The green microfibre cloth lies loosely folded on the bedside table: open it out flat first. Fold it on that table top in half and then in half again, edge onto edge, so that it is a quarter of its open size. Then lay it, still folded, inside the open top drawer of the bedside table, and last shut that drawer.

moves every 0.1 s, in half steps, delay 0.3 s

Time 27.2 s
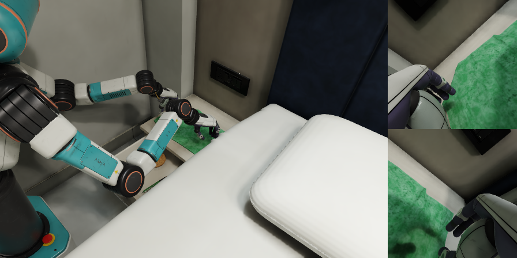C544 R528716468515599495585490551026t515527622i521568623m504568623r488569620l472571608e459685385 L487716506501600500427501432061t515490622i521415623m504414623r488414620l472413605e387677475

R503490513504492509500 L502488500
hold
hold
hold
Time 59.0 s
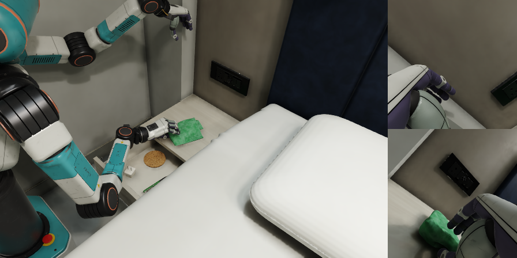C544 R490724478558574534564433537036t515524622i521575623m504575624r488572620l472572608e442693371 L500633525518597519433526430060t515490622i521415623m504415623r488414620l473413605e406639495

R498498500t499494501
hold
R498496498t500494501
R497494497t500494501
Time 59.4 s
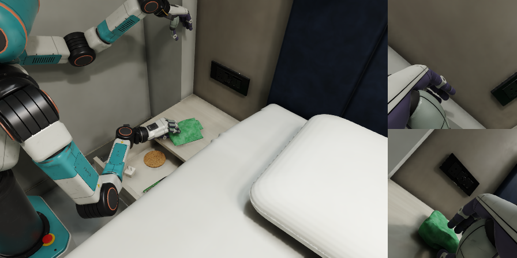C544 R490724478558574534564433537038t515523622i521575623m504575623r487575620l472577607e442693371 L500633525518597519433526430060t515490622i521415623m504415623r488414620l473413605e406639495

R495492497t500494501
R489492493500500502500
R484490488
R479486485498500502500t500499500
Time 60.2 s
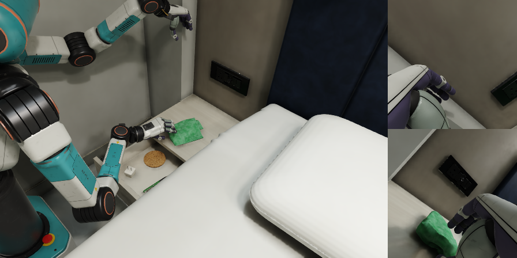C544 R484721475556576533566435538044t515516622i521575623m504575623r487575620l472577607e439693367 L500633525518597519433526430060t515490622i521415623m504415623r488414620l473413605e406639495

R503468503484500525500
R509466506483500529500
R509466506483500531500e525494536
R509464506483500529500e528492541
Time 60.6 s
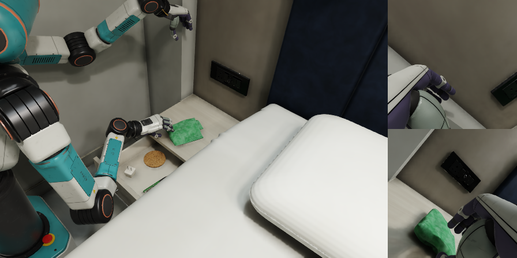C544 R483717473547584527573446543041t515519622i521575623m504575623r487575620l472577607e439694366 L500633525518597519433526430060t515490622i521415623m504415623r488414620l473413605e406639495

R509468506484500527500e525490543
R507476506487500522500
R503484503493500513500
R502492500497500505500
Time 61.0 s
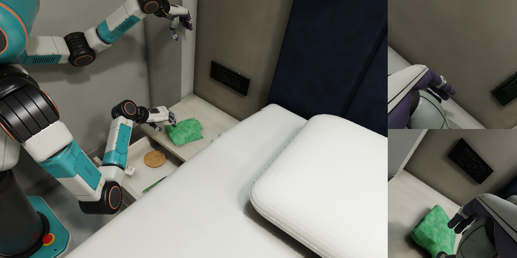C544 R484709474524596514583472549040t515520622i521575623m504575623r487575620l472577607e445692375 L500633525518597519433526430060t515490622i521415623m504415623r488414620l473413605e406639495

hold
hold
hold
hold
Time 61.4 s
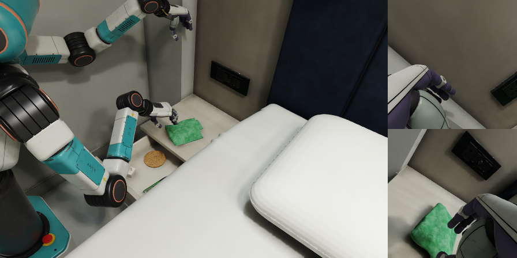C544 R485707475518598511584479550040t515520622i521575623m504575623r487575620l472577607e446691378 L500633525518597519433526430060t515490622i521415623m504415623r488414620l473413605e406639494

R502506502500502500500e506498501
R507516506500506500500e514496503
R517526508500510498500e517494506
R522536511500514498500e508496512
R522542513502514498500e498498516
R518542512502512498500e506496512
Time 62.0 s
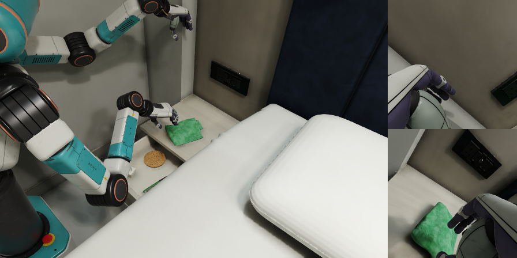C544 R486710476519598510586479547040t515520622i521575623m504575623r487575620l472577607e449690379 L500633525518597519433526430060t515490622i521415623m504415623r488414620l473413605e406639495

R515536507500508498500e519492506
R509532504500504498500e514494503
R503528503
R502524502
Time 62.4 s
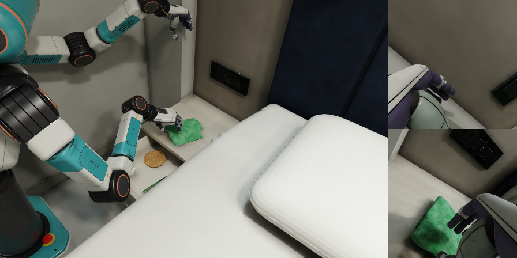C544 R490718478520597509589478539040t515520622i521575623m504575623r487575620l472577607e449690382 L500633525518597519433526430060t515490622i521415623m504415623r488414620l473413605e406639495

R500518502
R500510502
R500504500
hold
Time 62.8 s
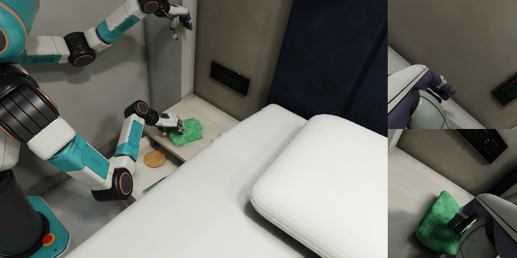C544 R491725479521597508590477537040t515520622i521575623m504575623r487575620l472577607e450689382 L500633525518597519433526430060t515490622i521415623m504415623r488414620l473413605e406639495

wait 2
Rt500502500i500499500m500498500r500497500l500498500
Rt500505500i500496500m500495500r500494500l500494500
Rm500495500r500494500l500496500
Rt500504500i500496500m500495500r500494500l500495500
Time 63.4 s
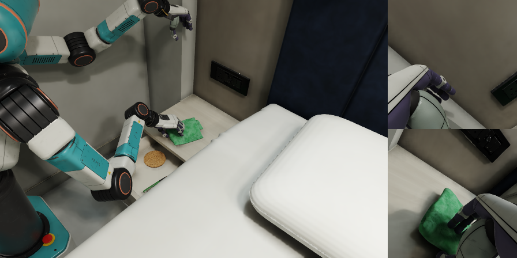C544 R491726479521597509590477537040t515520622i521575623m504575623r487575620l472577607e450689382 L500633525518597519433526430060t515490622i521415623m504415623r488414620l473413605e406639494

Rt500504500i500496500m500494500r500494500l500494500
Rt500504500i500496500m500494500r500494500l500492500
Rt500504500i500495500m500494500r500494500
Rt500504500i500495500m500494500r500494500l500495500
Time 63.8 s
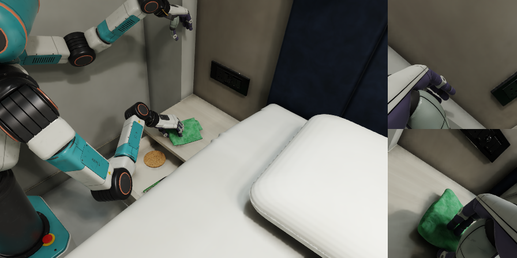C544 R491726479521597509590477537031t515525622i521571623m504570623r487568620l472571607e450689382 L500633525518597519433526430060t515490622i521415623m504415623r488414620l473413605e406639495

Rt500505500i500495500m500494500r500494500
Rt500505500i501495500m500493500r500494500l500497500
Rt499505500i501494499m500493499r500493499l500497500
Rt499505500i500495499m500493499r500493499
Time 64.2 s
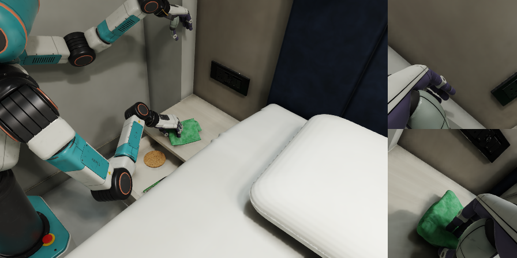C544 R491726479522597509590477537021t515529622i521566623m504564624r487560620l472563607e450689382 L500633525518597519433526430060t515490622i521415623m504415623r488414620l473413605e406639495

Rt500505500i500496499m500492499r500494500l500498500
Rt500506499r500495500l500498500
Rt500507499i500499500m501493499r500496500
Rt500508499m501498499l500498500
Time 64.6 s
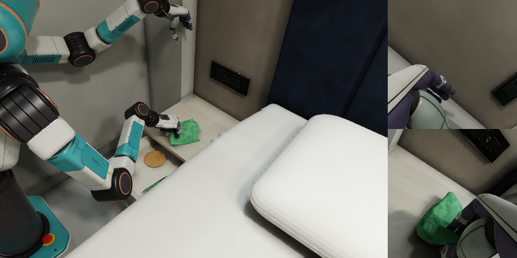C544 R492726479522597509590477537010t515534623i521560622m503558624r487552619l472560607e450689382 L500633525518597519433526430060t515490622i521415623m504415623r488414620l473413605e406639495

Rt500503499l500498500
Ri500497499l500498500
Ri500495499l501497500
Ri500496499
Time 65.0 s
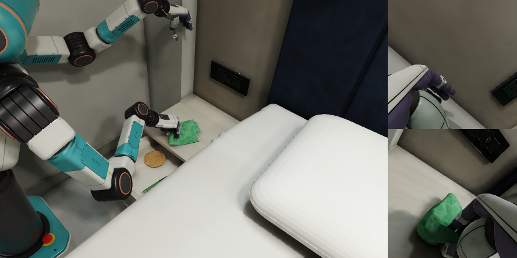C544 R491726479522597509590477537008t515536623i521560622m504557624r487548620l472558607e450689382 L500633525518597519433526430060t515490622i521415623m504415623r488414620l473413605e406639494

Ri500499500l500497499
Ri500498500l500496499
Ri500495499l500496499
Rl500501500
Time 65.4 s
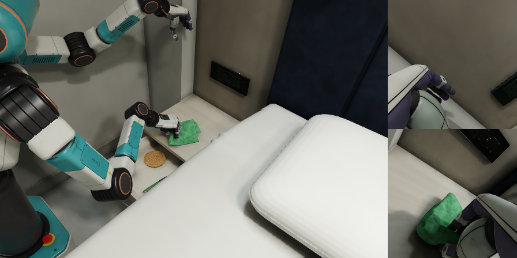C544 R492726479522597509590477537009t515534623i521559622m504557624r487548620l473555607e450689382 L500633525518597519433526430060t515490622i521415623m504415623r488414620l473413605e406639494

Rl500501500
Ri500495499l500498500
Rl500502501
Ri499495499l500502501
Ri499494498l500499500
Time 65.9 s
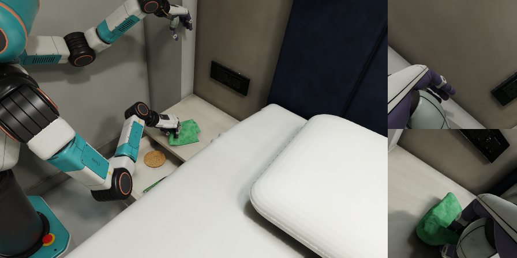C544 R492726479522597509590477537008t515534623i522557622m504557624r487548620l472553606e450689382 L500633525518597519433526430060t515490622i521415623m504415623r488414620l473413605e406639495

Rt500506499i499498500m500497499r500501500
Rt501510497i499496499m500496498
Rt501515495i499494498m500495498
Rt501516494i499492497m500494497
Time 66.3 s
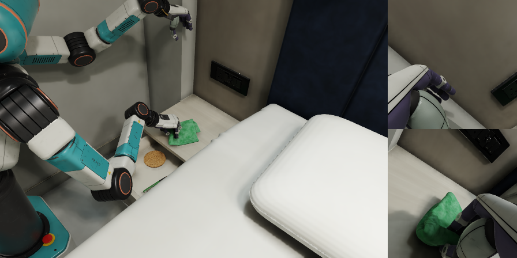C544 R492726479522597509590477537008t515533623i521556621m504557624r487548620l472552607e450689382 L500633525518597519433526430060t515490622i521415623m504415623r488414620l473413605e406639495

hold
hold
hold
R502494500
R505484503
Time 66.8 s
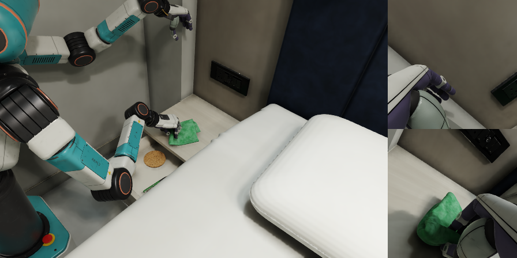C544 R491726479522597509590477537006t515536622i521557621m503557623r487549620l472551606e450689382 L500633525518597519433526430060t515490622i521415623m504415623r488414620l473413605e406639495

R513468507
R517454508t502514495
R518446510m501495498
R520444511e523486517
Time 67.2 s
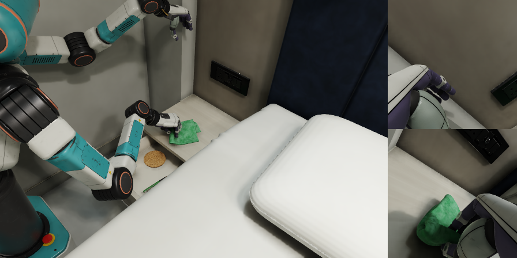C544 R492724479521597509590477537005t514536622i520557621m503556623r487549620l472551606e451689383 L500633525518597518433526430060t515490622i521415623m504415623r488414620l473413605e406639495

R524444514500498498500e527484518
R525446516500496498500e527484518
R528448521500494498500
R532448524503492497500
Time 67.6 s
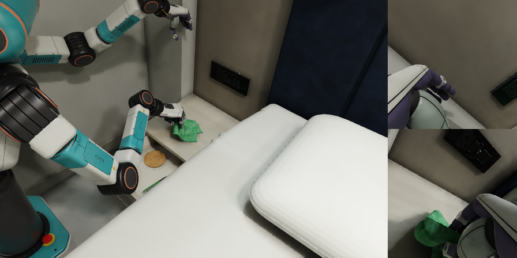C544 R497711482522597509590476538005t515536622i520557621m504556623r487549620l472551606e456686387 L500633525518597519433526430060t515490622i521415623m504415623r488414620l473413605e406639494

R532450524503492495500
R533452524503492495500
R535460524504492493500
R539468525507494489500
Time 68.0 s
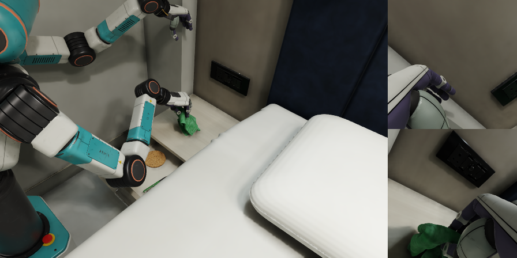C544 R503701487523597511587474542005t515536622i520557621m504556623r487549620l472551606e460683390 L500633525518597519433526430060t515490622i521415623m504415623r488414620l473413605e406639495

R541478526508498483500
R543484526511500480500
R543486526511500480500e515486507
R540490523510500484500
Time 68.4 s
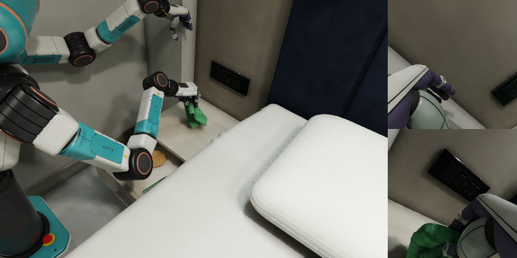C544 R513693493531594516583465544005t515537622i520557621m504556623r487549620l472551606e465678395 L500633525518597519433526430060t515490622i521415623m504415623r488414620l473413605e406639495

R531492517509500488500
R518494512506500491500
R509496506
hold
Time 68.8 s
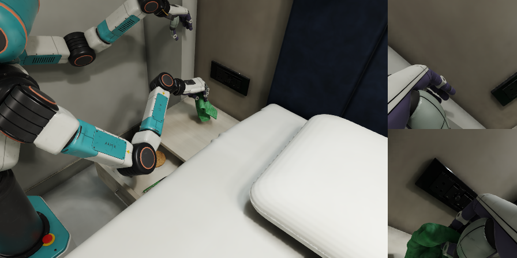C544 R522690498541588522578453542005t515537622i520558621m504557624r487549620l472551606e468676397 L500633525518597519433526430060t515490622i521415623m504415623r488414620l473413605e406639495

hold
hold
hold
hold
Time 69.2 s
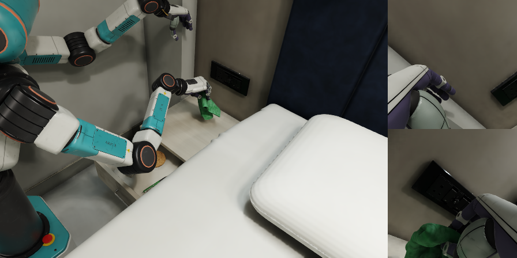C544 R524690500544587524577450541005t515537622i520558622m504557624r487549620l472551606e468675398 L500633525518597519433526430060t515490622i521415623m504415623r488414620l473413605e406639494

hold
hold
hold
R498498500
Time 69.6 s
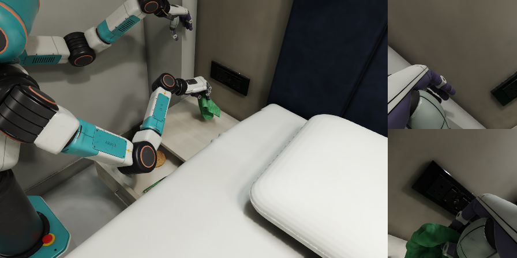C544 R523690500544587524577450541005t515537622i520558622m504557624r487549620l472551606e468675398 L500633525518597519433526430060t515490622i521415623m504415623r488414620l473413605e406639494

R491498494497498503500
R484498490494498509500
R473498482490500516500
R462498477486500524500
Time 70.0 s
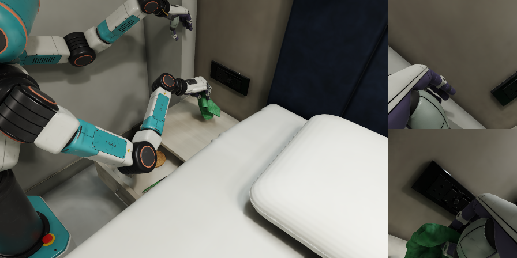C544 R523690499543587523577451541005t515537622i520558622m504557624r487549620l472551606e468675397 L500633525518597519433526430060t515490622i521415623m504415623r488414620l473413605e406639494

R455496473486498527500
R451496470483498531500
R452498469481498530500
R451498470483498531500e503496507
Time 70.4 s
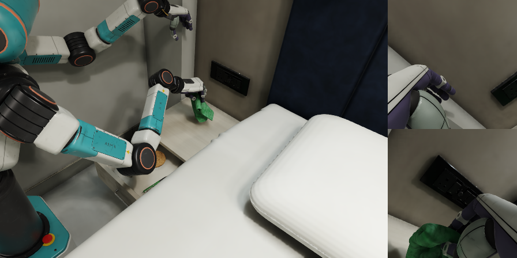C544 R515690494528595515583469546005t515537622i520557621m504556623r487549620l472551606e467676397 L500633525518597518433526430060t515490622i521415623m504415623r488414620l473413605e406639494

R451498470483498531500
R453498471483498531500
R457504474484498527500
R462512477486498524500e506496501
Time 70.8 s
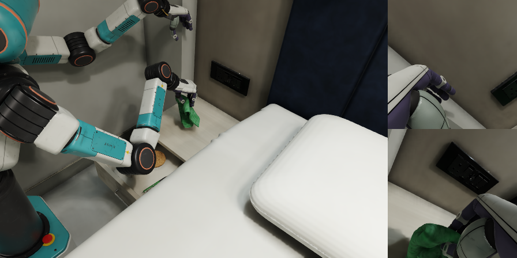C544 R503690487504600502587495550005t515536622i520557621m504556623r487549620l472551606e467676398 L500633525518597518433526430060t515490622i521415623m504415623r488414620l473413605e406639495

R470520481489500520500e514492493
R481526485491500514500e508496494
R495532495493500511500
R507536504496500507500
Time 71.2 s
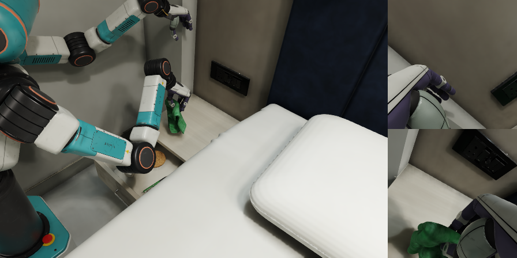C544 R494693481486599492585516550005t515536622i520556621m504555623r487549620l472551606e468675398 L500633525518597519433526430060t515490622i521415623m504415623r488414620l473413605e406639495

R518536512
R525534516
R529536519500500500500i500492498
R530536519
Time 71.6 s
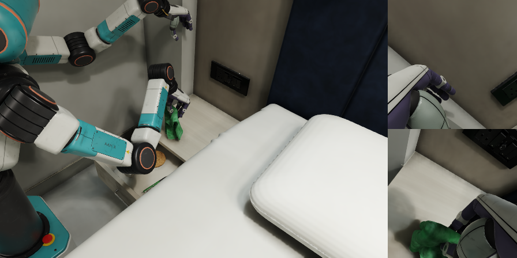C544 R494700481481597489584523550005t515536623i520556621m504555623r487549620l472551606e467676398 L500633525518597518433526430060t515490622i521415623m504415623r488414620l473413605e406639494

R532534520500500502500e515482514
R532534520e524476514
R532532520500502502500r500499500e516478518
R530532519498500502500
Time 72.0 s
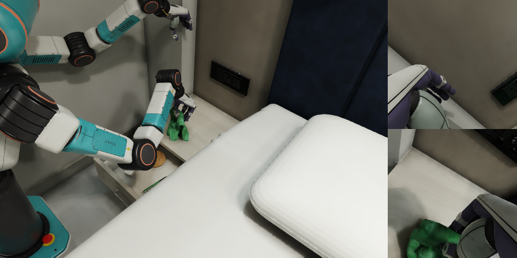C544 R500708485480597488584523550004t515536623i521555621m504555623r487549620l472551606e468674400 L500633525518597519433526430060t515490622i521415623m504415623r488414620l473413605e406639494

R530532519498500502500
R532530520499500504500
R530524519499500504500
R529520519500500502500
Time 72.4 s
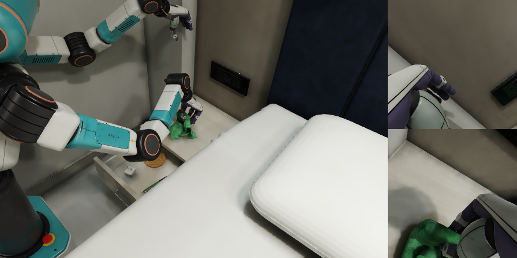C544 R508717490478596486583526549004t515536623i521555621m504555623r487548620l472551606e471668407 L500633525518597519433526430060t515490622i521415623m504415623r488414620l473413605e406639495

R527518518500500502500
R525516516497500503500
R518512510
R511506507
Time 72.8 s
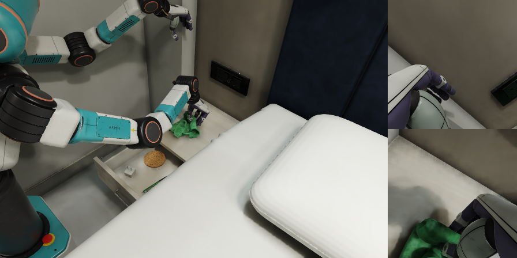C544 R514722494475596485582529549004t515536623i521555621m504555623r487548620l472551606e471664413 L500633525518597519433526430060t515490622i521415623m504415623r488414620l473413605e406639495

R505502503
hold
hold
hold
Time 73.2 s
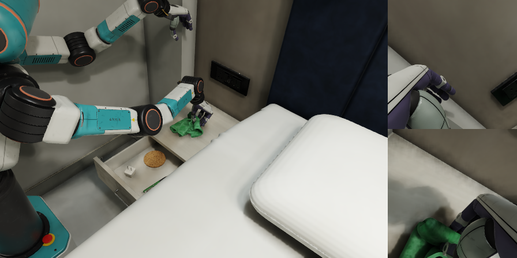C544 R518724496474595484582531548004t515536623i521555621m504555623r487548620l472551606e471657420 L500633525518597519433526430060t515490622i521415623m504415623r488414620l473413605e406639495

Rt501512495i500495498m500498499r500503501l500502501
R504498501t500499498i500507501m500509500r499515502l498511502
R505498503t500485499i500520502m500520500r499525501l499524501
R505496505t500480500i500525502m500524500r499527499l500526500
R507494506t500478500i500519500m500517500r501518498
R507494506t500489500i500508499r501510498
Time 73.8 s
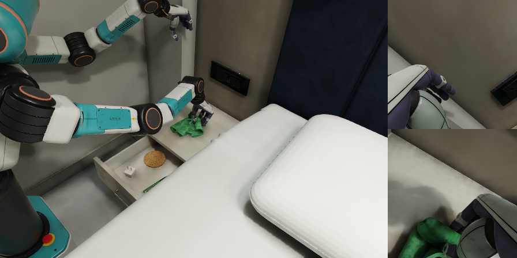C544 R518724496474595484582531548009t515535622i521559622m504560623r487556621l471557608e471657420 L500633525518597518433526430060t515490622i521415623m504415623r488414620l473413605e406639495

R505490503502500498500t500496500l501505499
R503480503503500495500i500502500m500499500r501501500l501502499
R502468500504500491500t500506499i500498500m500496499r500496500l501498500
R498458498507500487500t500501500i500499500m500500499r500501500l500501500
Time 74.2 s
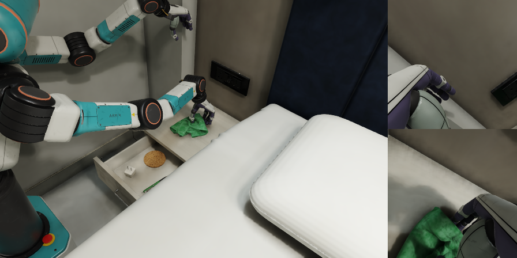C544 R520723498474595484582531548051t515514622i521580623m504580623r487579619l471579607e471654423 L500633525518597519433526430060t515490622i521415623m504415623r488414620l473413605e406639495

R492454490509502486500i500499500m500501500r500501500l500502500
R481456483509502488500
R468464470507504489500
R456470457504506491500
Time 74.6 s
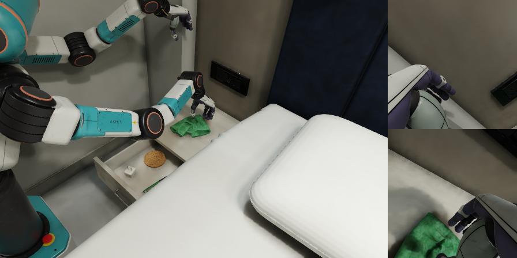C544 R520716498482598489584522549047t515517622i521579623m504579622r487579619l472580607e473658417 L500633525518597518433526430060t515490622i521415623m504415623r488414620l473413605e406639495

R448476449503508495500e496540438
R446478447501508496500e495534441
R448480449501506494500e492530447
R451482452501506496500
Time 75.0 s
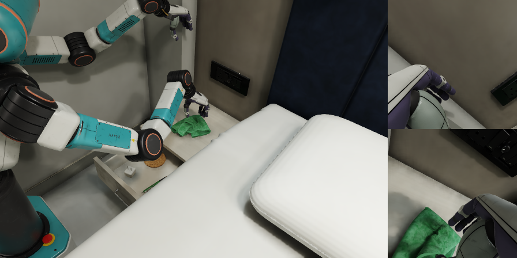C544 R513708490490599495588512547049t515516622i521580623m504580623r488580619l472582606e472668404 L500633525518597518433526430060t515490622i521415623m504415623r488414620l473413605e406639495

R463486463500506498500
R477492476500504498500
R488496489
R497498497
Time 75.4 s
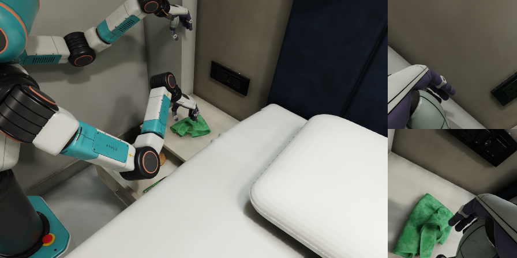C544 R502704480493600497590507542049t515516622i521580623m504580623r488580619l472582606e471675392 L500633525518597518433526430060t515490622i521415623m504415623r488414620l473413605e406639495

hold
hold
R500500502500504500500t500501500i500498500m500498500r500498500l500498500
R499502506500512500500t500505500i500494500m500495500r500495500l500495501
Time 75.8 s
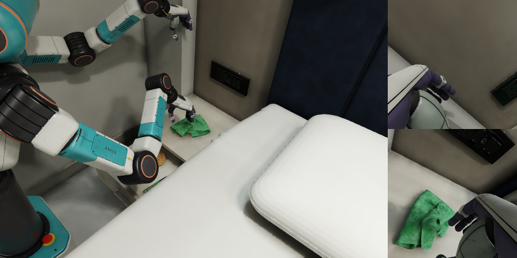C544 R500704478494600497591507541049t515516622i521580623m504580623r488580619l472582606e470677389 L500633525518597518433526430060t515490622i521415623m504415623r488414620l473413605e406639494

R500504510502520500500t500508500i500491500m500491500r500492500l500492501
R499504512502526498500t500510500i500489500m500489500r500490500l500492501
R499506512502530498500t500508500i500489500m500489500r500489500l500491501
R499506514500532498500t500508500i500495500m500495500r500495500l500492500
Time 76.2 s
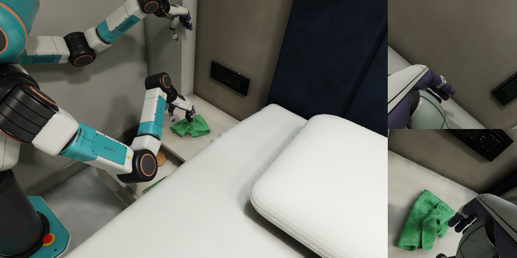C544 R500704479494600498593507535044t515518622i521577623m504577623r488577619l472579607e469677391 L500633525518597519433526430060t515490622i521415623m504415623r488414620l473413605e406639494

R499506514500534498500t500503500i500496500m500496500r500495500
R498506516503534497500t500504500r500498500
R501506515503534497500t500502499i500496500
R499506514502534498500t501508497i500495499m500497499
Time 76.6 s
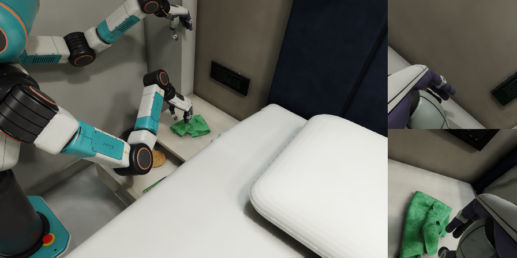C544 R500706482494600501599506509022t515528622i521566623m504566623r488567619l472567608e464677400 L500633525518597519433526430060t515490622i521415623m504415623r488414620l473413605e406639494

R499508514502534498500t500501500i500501500m500499500
R499508514500534498500i500502500
R498506516500532498500m500501500e489482539
R498506516502532498500m500501500e492480537
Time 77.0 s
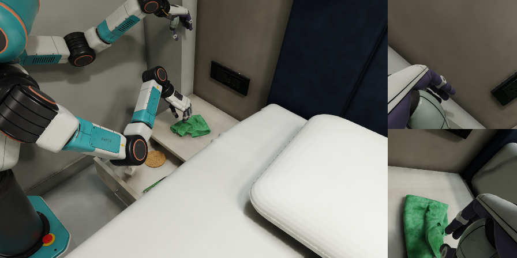C544 R500707485496600504599504487014t516533621i521561622m504563623r488565619l472567607e460676406 L500633525518597519433526430060t515490622i521415623m504415623r488414620l473413605e406639494

R499510514502534498500e494478536
R500514510502534498500e500474535
R501520506500534500500e503474531
R499526504500532500500e501474531
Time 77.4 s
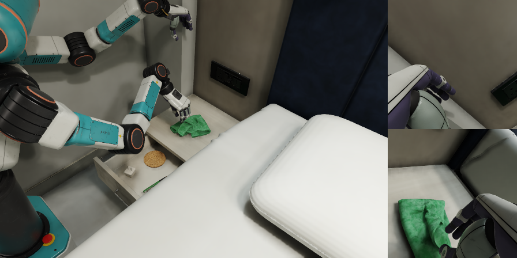C544 R500709489498600505592504462018t515531622i521564623m504564623r488565619l472567607e457673415 L500633525518597519433526430060t515490622i521415623m504415623r488414620l473413605e406639494

R498532502500528500500e501476525
R500532500500524500500e501476523
R500532500500516500500e502480517
R500530500500510500500e504486509
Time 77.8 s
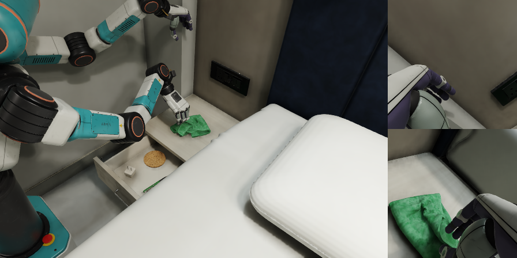C544 R500715490500600506580503440018t515531622i521564623m504564623r488565619l472567607e457667422 L500633526518597519433526430060t515490622i521415623m504415623r488414620l473413605e406639495

R500526500e503492505
R500524500e502496502
R500516500e502496500
R500510500e502496500
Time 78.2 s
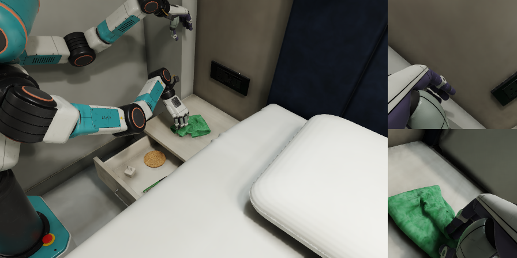C544 R500722490501600506572503431018t515531622i521564623m504564623r488565619l472567607e457663426 L500633525518597519433526430060t515490622i521415623m504415623r488414620l473413605e406639495

Re502496498
hold
hold
hold
